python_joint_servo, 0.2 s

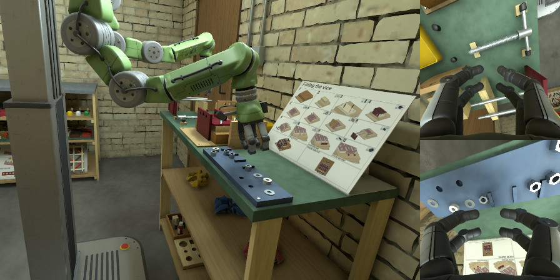R joints 25 -13 42 86 137 124 35, 479 -383 922, 25 -11 -96, 24 97 -5, 32, tips 18 -24 130, 18 24 131, -18 23 130, -18 -24 130. L joints 14 8 65 38 57 -144 23, 559 315 998, 0 0 -100, -94 34 0, 24, tips 18 20 147, 18 -20 147, -18 -20 147, -18 20 146. Torso joints 772. Base. Camera 92 -975 1153, 37 88 -29, 93 -36 8
right.servo_j([0.442, -0.219, 0.739, 1.493, 2.400, 2.158, 0.616])
right.gripper.move(0.032)
right.move_thumb(0.018, -0.024, 0.130)
right.move_index(0.018, 0.024, 0.131)
right.move_middle(-0.018, 0.023, 0.130)
right.move_ring(-0.018, -0.024, 0.130)
left.servo_j([0.243, 0.134, 1.133, 0.666, 0.996, -2.509, 0.403])
left.gripper.move(0.024)
left.move_thumb(0.018, 0.020, 0.147)
left.move_index(0.018, -0.020, 0.147)
left.move_middle(-0.018, -0.020, 0.147)
left.move_ring(-0.018, 0.020, 0.146)
torso.move(0.772)
base.move(0.000, 0.000, 0.000)

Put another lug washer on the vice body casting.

right.servo_j([0.517, -0.154, 0.648, 1.483, 2.475, 2.026, 0.810])
right.move_index(0.018, 0.024, 0.130)
left.move_ring(-0.018, 0.020, 0.147)
